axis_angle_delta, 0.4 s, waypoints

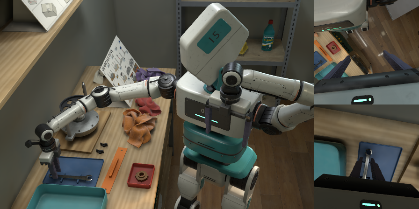R 494 -597 46, 0 0 -100, -90 -43 0, 31. L 271 139 447, 0 0 -100, 0 100 0, 128. Base. Camera 1190 489 1330, -65 -46 -61, -55 84 -4

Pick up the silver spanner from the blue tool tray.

right position: -0.2 -0.1 -2.1; rotation: -0.07 -0.05 -1.00 0.5
left position: 0.0 0.1 0.0
